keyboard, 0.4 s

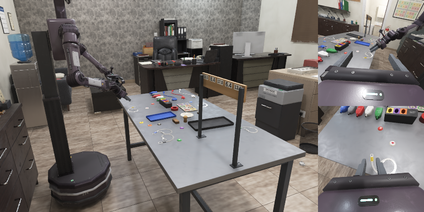R -280 547 1767, 50 70 51, 69 3 -73, 29. L -414 429 2021, 53 7 -84, -84 -10 -54, 110. Base. Camera 634, -1 33 94, 100 3 0

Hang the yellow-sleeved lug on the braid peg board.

R> d10 f31 w12 k3 e1 x3
